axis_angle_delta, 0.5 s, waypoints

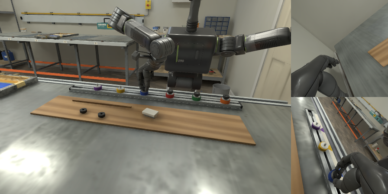R 472 -197 47, 0 0 -100, -77 -64 0, 21, tips 15 28 124, 24 65 126, 6 64 125, -10 43 56, -22 42 51. L 504 383 333, 0 0 -100, -100 0 0, 96, tips 15 12 123, 21 -106 124, 4 -106 125, -13 -107 122, -28 -104 102. Base. Camera 1186 -51 337, -89 -17 -42, -20 98 2

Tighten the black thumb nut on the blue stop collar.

right position: 0.0 0.0 0.0; rotation: 0.00 0.01 1.00 40.0; gripper: 3.2; thumb: 0.0 -0.5 0.0; index: 0.0 0.6 0.0; middle: 0.0 0.6 0.0; ring: 0.0 -0.1 0.4; little: 0.1 -0.3 0.4
left position: 0.0 0.0 0.0
base: 0.0 0.0 0.0
